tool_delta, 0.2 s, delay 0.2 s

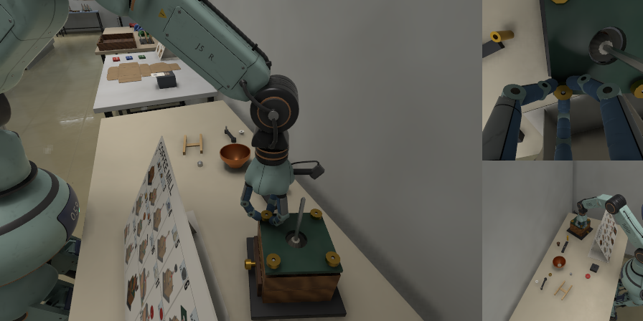R 53 400 369, 0 100 0, -50 0 -87, 18, tips 0 -16 146, 16 5 146, -14 11 146. Base. Camera 1303, 0 57 82, 100 1 0

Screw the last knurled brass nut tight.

R499500500500500563485t500513493i476502490m514480488 B500500500
